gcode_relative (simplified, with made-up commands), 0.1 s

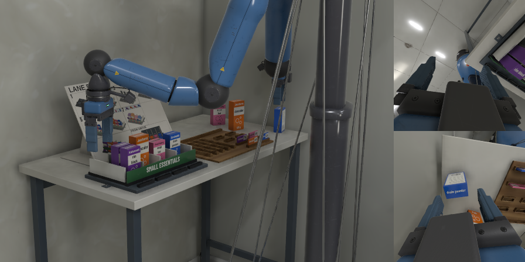R 118 -644 128, 0 0 -100, 10 99 0, 72. L 494 327 176, 0 0 -100, 0 -100 0, 94. Base. Camera -195 1865 640, 25 -94 -25, -97 -26 0

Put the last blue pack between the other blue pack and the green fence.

T1 G91 G1 X-0.6 Y-1.2 Z-3.3 A-0.1 B-0.2 C-0.2 S72.1
